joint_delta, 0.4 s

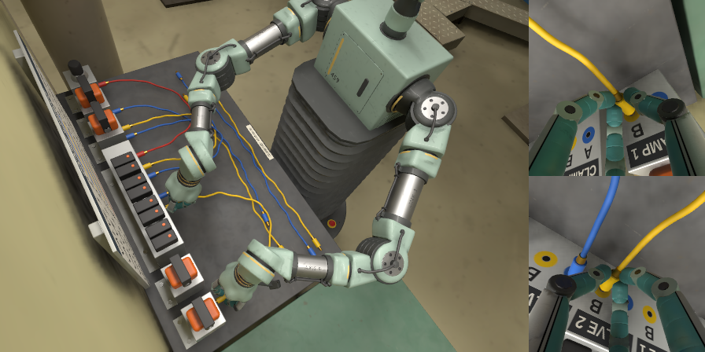R joints 75 4 -82 64 88 -102 0, 636 -5 59, 29 -7 -95, -2 100 -8, 9, tips 0 -16 149, 9 7 148, -6 8 147. L joints 63 38 -60 79 89 -99 -30, 633 286 59, 29 -2 -96, 8 100 0, 9, tips 0 17 150, 9 -5 148, -6 -7 147. Torso joints 415. Base. Camera 732 379 962, -36 -33 -87, -83 53 15

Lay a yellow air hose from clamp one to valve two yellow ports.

R488523470586411516559522t500494496i513505496m483503499 L461528502588388556531521t500502495i513493497m483496499 B500500500
